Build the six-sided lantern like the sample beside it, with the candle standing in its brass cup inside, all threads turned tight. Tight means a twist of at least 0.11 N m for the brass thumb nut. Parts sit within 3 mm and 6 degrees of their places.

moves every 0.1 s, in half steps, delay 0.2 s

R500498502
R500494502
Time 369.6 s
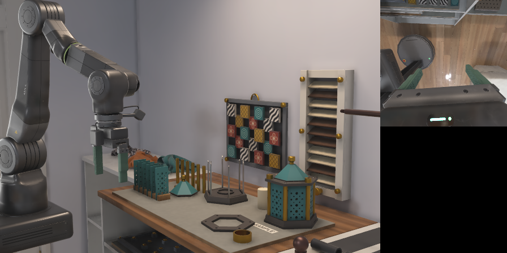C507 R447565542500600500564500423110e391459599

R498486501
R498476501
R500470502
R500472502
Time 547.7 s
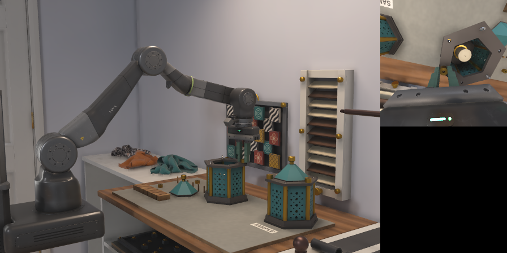C507 R546584676500600500423500563019e463490655

R498500500500500500508
hold
hold
hold
hold
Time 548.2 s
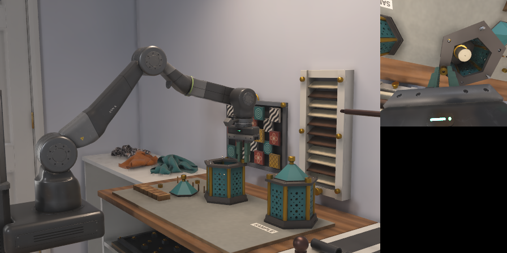C507 R546584676500600500423500564028e463490655

R498496500500492498500
R498496500500452500500
R496496499500410500500
R498498500500392500500
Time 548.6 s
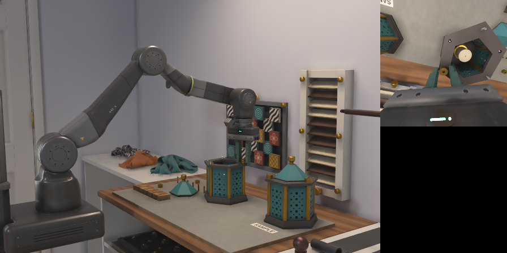C507 R546584676500600500418500558027e463490655

R498498500500390500500
R498498500500390500500
R498496500500390500500
R496496499500388500500
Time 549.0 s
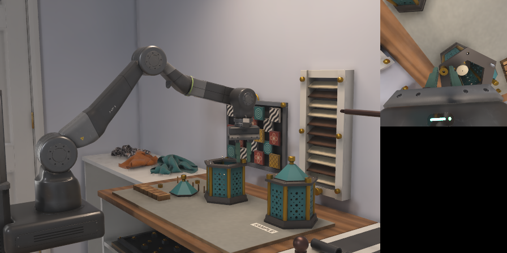C507 R546584676500600500402500481027e463490655

R496498499500388500500
R498498500500390500500
R498498500500390500500
R498498500500388500500
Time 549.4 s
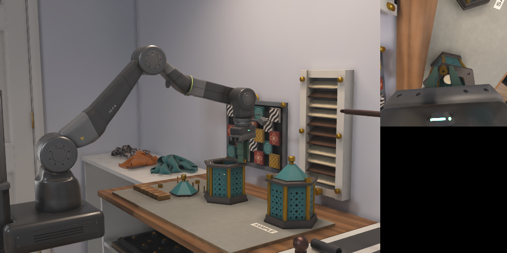C507 R546583676500600500449500414027e463490655

R498498500500388500500
R498498500500390500500
R498498500500390500500
R498498500498388500500
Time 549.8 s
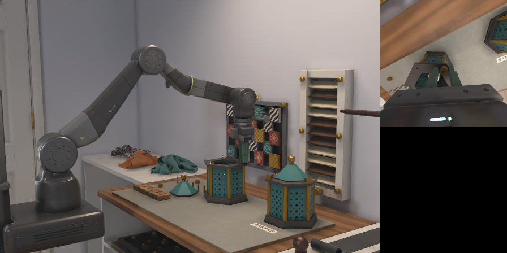C507 R546583676500600500531500405027e463490655

R498498500498388500500
R498498500500390500500
R498498500500390500500
R498498500500388500500
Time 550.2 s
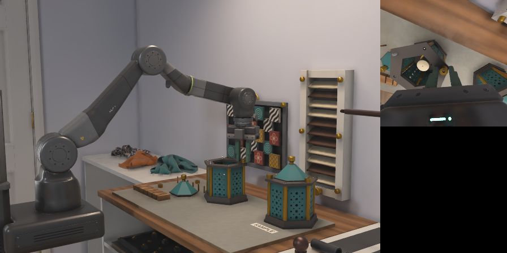C507 R546583676500600500592500460027e463490655

R498500500500388500500
R498500500500390500500
R498498500500390500500
R498498500500390500500
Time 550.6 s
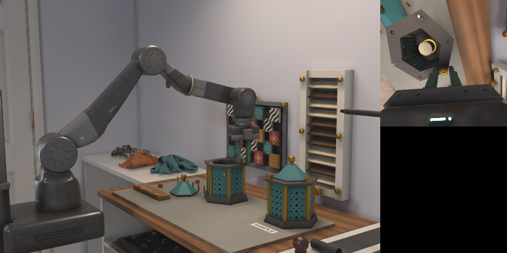C507 R546583676500600500591500542027e463490655

R498498500500388500500
R496498499500388500500
R496498499500398500500
R498498500500436500500
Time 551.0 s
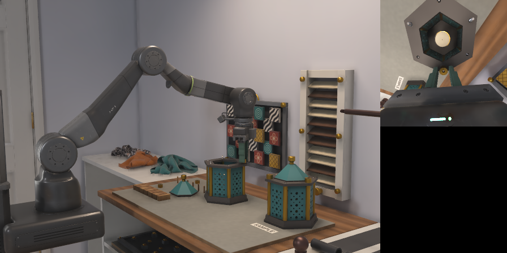C507 R546583676500600500529500596027e463490655

hold
hold
hold
R498498500500500500473
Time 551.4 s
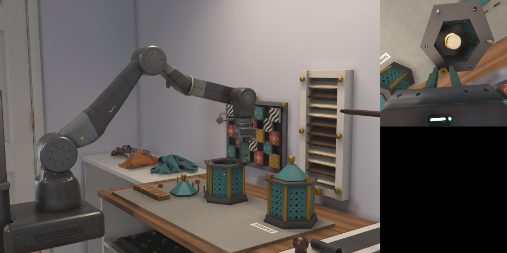C507 R546583676500600500490500600027e463490655

hold
hold
hold
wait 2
R498498500500526498500
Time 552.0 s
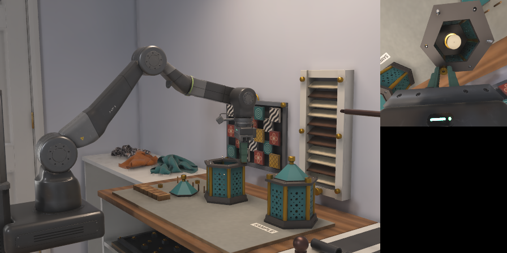C507 R546583676500600500490500599019e463490655

R498500500500570498500
R498500500500600500500
R498498500500610500500
R498498500500610500500
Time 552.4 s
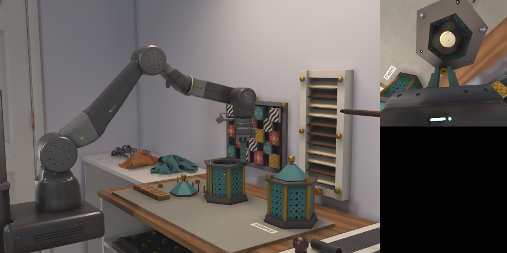C507 R546583676500600500525500597019e463490655

R498500500500610500500
R498498500500612498500
R498498500500612500500
R498498500500610500500
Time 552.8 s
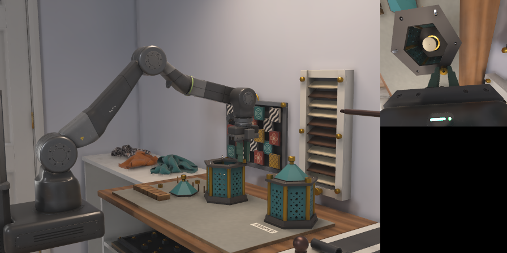C507 R546583676500600500589500546019e463490655

R498498500500610498500
R498498500500612500500
R498498500500612500500
R498498500500610498500
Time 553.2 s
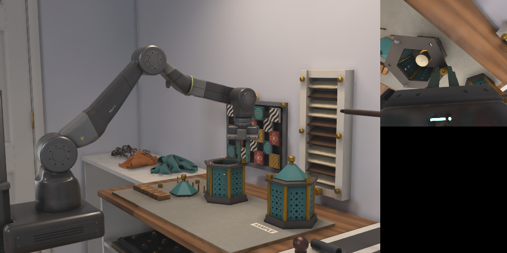C507 R546583676500600500593500464019e463490655

R498498500500610500500
R498498500500612500500
R498498500500612500500
R498498500500610500500
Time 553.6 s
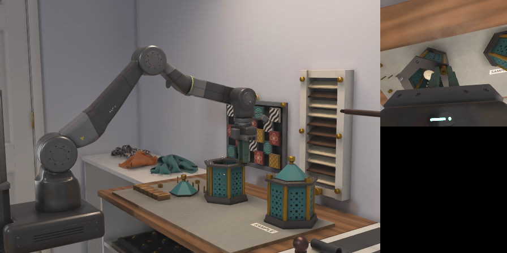C507 R546583676500600500535500406019e463490655

R498498500500610498500
R498498500500612500500
R498498500500612500500
R498498500500612500500
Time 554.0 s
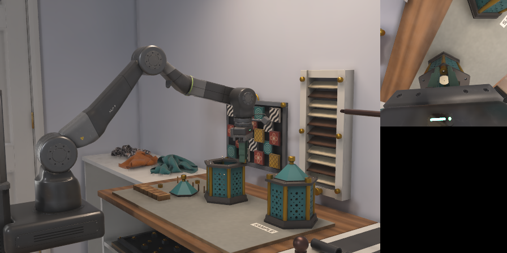C507 R546583676500600500453500412019e463490655

R498498500500610500500
R498498500500610500500
R498498500500612500500
R498498500498612500500
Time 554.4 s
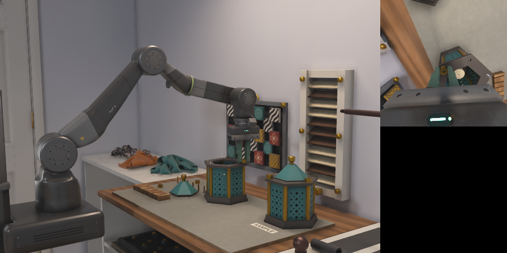C507 R546583676500600500403500476019e463490655

R498498500498610500500
R498498500500586498500
R498498500500542498500
hold
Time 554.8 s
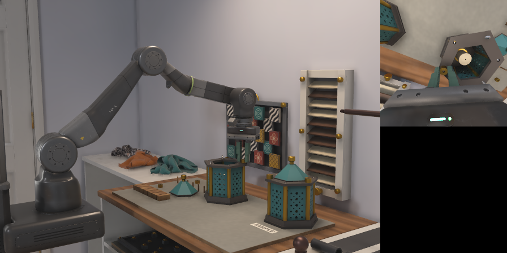C507 R546583676500600500417500555019e463490655

hold
R498498500500500500510
R498498500500500500508
hold
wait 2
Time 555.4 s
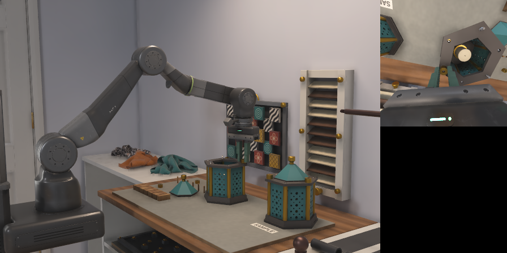C507 R546583676500600500423500564019e463490655

hold
R498498500500492500500
R498498500500452500500
R496500499500410500500
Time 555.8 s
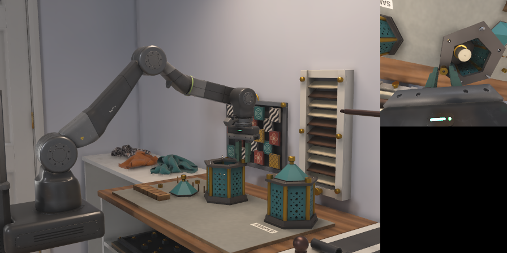C507 R546583676500600500422500563027e463490655

R496500499500394500500
R498498500500390500500
R498498500500388500500
R498498500500388500500
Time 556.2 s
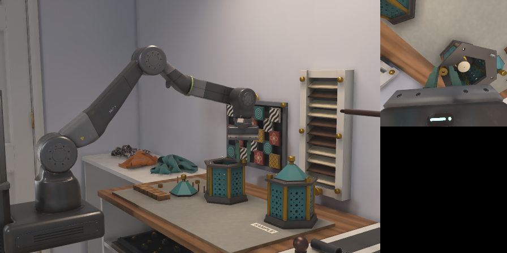C507 R546583676500600500400500502027e463490655

R498498501500390500500
R498498500500390500500
R498498500500388500500
R498498500500388500500
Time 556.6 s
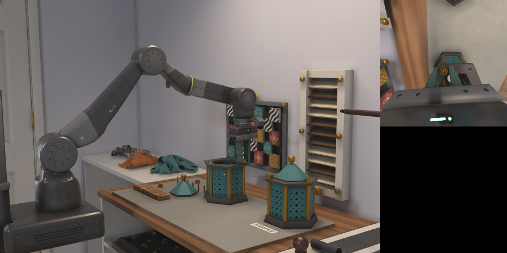C507 R546583676500600500432500427027e463490655

R498498500500390500500
R498498500500390500500
R498498500500390500500
R498498500500388500500
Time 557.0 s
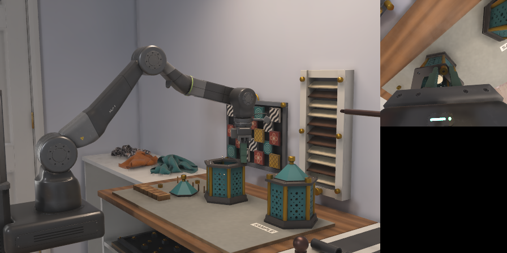C507 R546583676500600500510500400027e463490655

R498498500500388500500
R498500500500390500500
R498500500500390500500
R498498500500388500500
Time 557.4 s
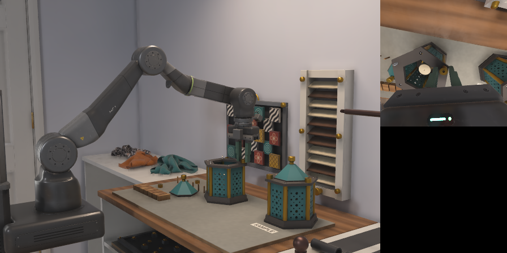C507 R546583676500600500581500442027e463490655

R496498499500388500500
R496498499500390498500
R498498500500390498500
R498498500500388500500
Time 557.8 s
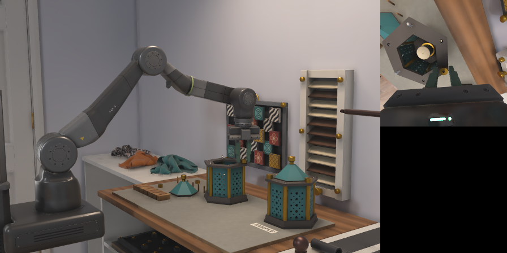C507 R546584676500600500598500522027e463490655

R498498500498388500500
R498498500500390500500
R498498501500390500500
R498498500500396500500
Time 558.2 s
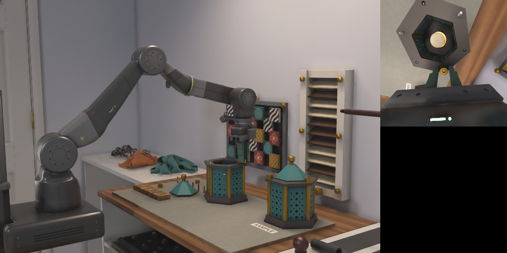C507 R546583676500600500548500588027e463490655

R498498500500436500500
R498498500500478500500
hold
hold
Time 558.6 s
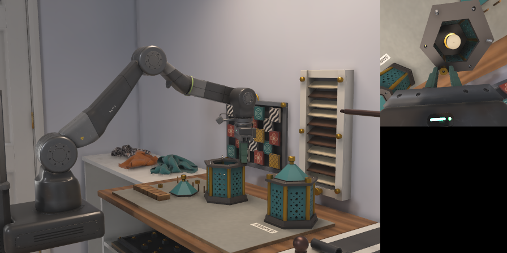C507 R546583676500600500490500600027e463490655

R498498500500500500473
hold
hold
hold
hold
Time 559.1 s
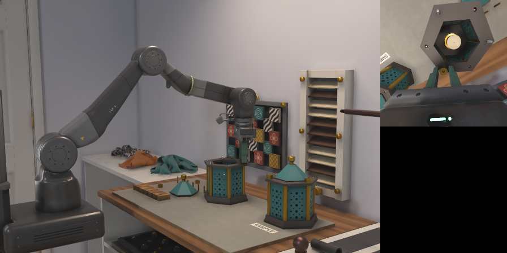C507 R546583676500600500490500599019e463490655

hold
R498500500500508498500
R498500500500548498500
R498500500500590500500
R498500500500608500500
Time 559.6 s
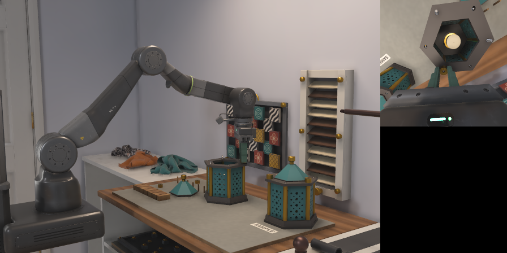C507 R546583676500600500497500600019e463490655

R498500500500610500500
R498500500500610500500
R498500500500610500500
R498500500500612500500
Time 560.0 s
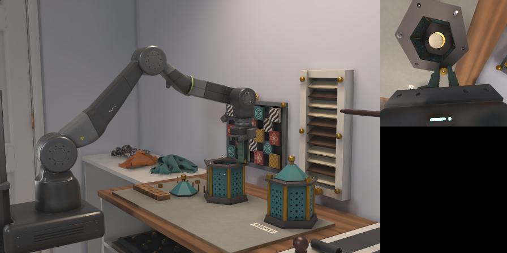C507 R546583676500600500570500571019e463490655

R498500500500612498500
R498500500500610498500
R498500500500610500500
R498500500500612500500
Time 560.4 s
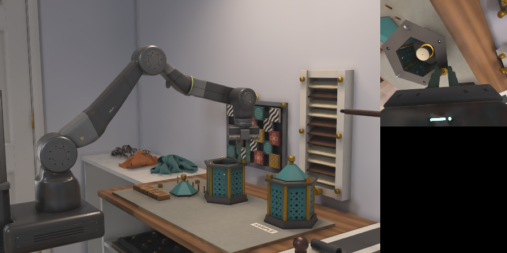C507 R546583676500600500600500495019e463490655

R498498500500612500500
R498498500500610500500
R498500500500610500500
R498498500500612500500
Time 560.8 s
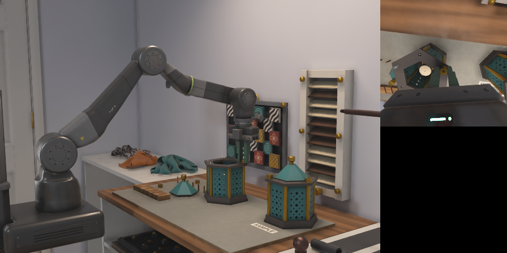C507 R546583676500600500562500422019e463490655

R498498500500612500500
R498498500500612498500
R498498500500610498500
R498498500500610500500
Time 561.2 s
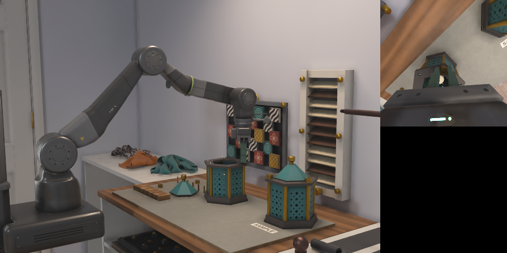C507 R546583676500600500483500401019e463490655

R498498500500612500500
R498498500500612500500
R498498500500610500500
R498498500500610500500
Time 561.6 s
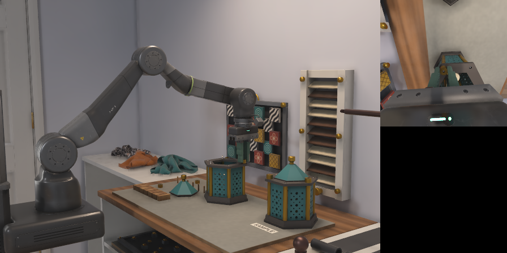C507 R546583676500600500415500448019e463490655

R498498500500612500500
R498498500500612500500
R498498500500604500500
R498498500500564500500
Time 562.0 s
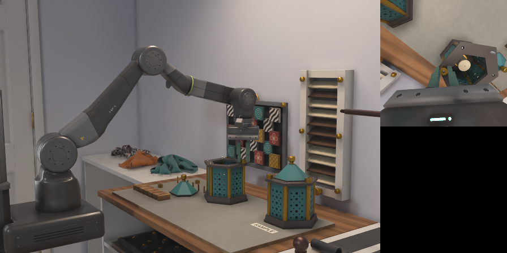C507 R546583676500600500404500529019e463490655

R498498500500522500500
hold
hold
R498498500500500500510
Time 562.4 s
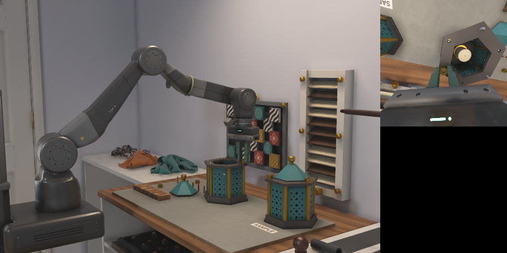C507 R546584676500600500423500563019e463490655

R498498500500500500508
hold
hold
R498500500500492500500
R498500501500452500500
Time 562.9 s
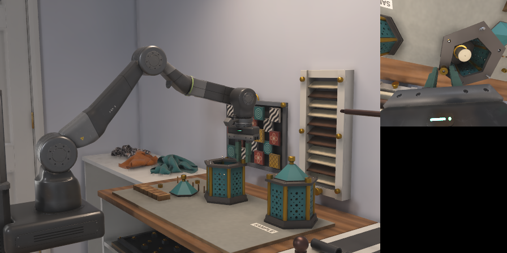C507 R546583676500600500423500564027e463490655

R498498501500410500500
R496498499500392500500
R496498499500390498500
R498498500500390500500
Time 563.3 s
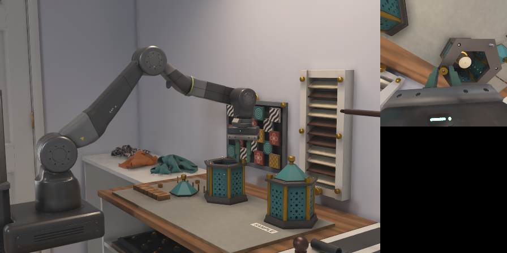C507 R546584676500600500403500523027e463490655

R498498500500390500500
R498500500500388500500
R498498500500388500500
R498498500500390500500
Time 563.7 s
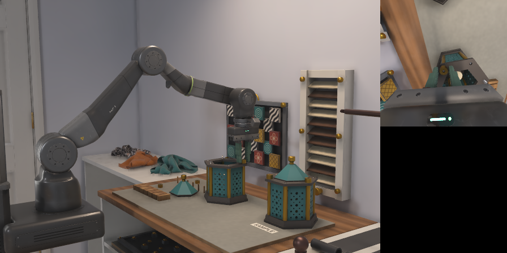C507 R546584676500600500418500443027e463490655

R498498500500390500500
R498498500500388500500
R498498500500388500500
R498498500500390500500
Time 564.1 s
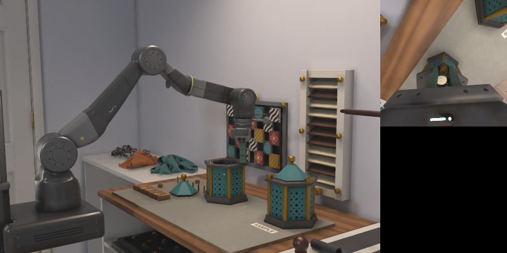C507 R546584676500600500489500401027e463490655

R498498500500390500500
R498498500500390500500
R498498500498388500500
R496498499498388500500
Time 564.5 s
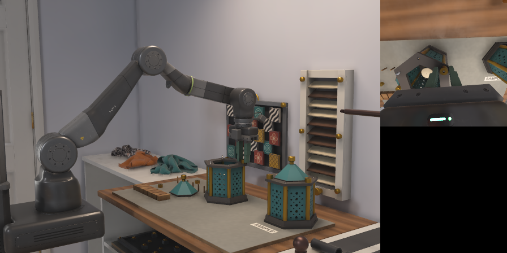C507 R546584676500600500567500426027e463490655

R496500499500390500500
R498498500500390500500
R498498500500388500500
R498498500500388500500
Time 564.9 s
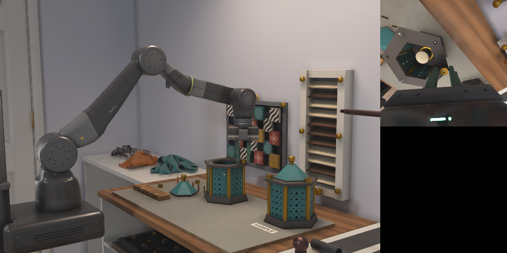C507 R546584676500600500600500501027e463490655

R498498500500390500500
R498498500500390500500
R498498500500388500500
R498498500500388500500
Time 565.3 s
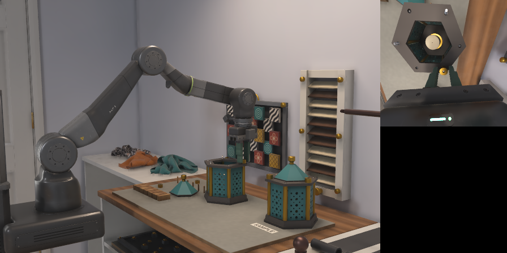C507 R546584676500600500566500575027e463490655

R498498500500398500500
R498498500500436500500
hold
hold
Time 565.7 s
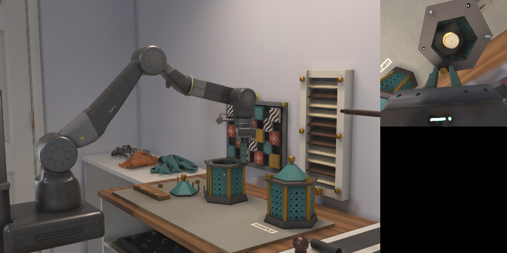C507 R546583676500600500494500600027e463490655

hold
R498498500500500500473
hold
hold
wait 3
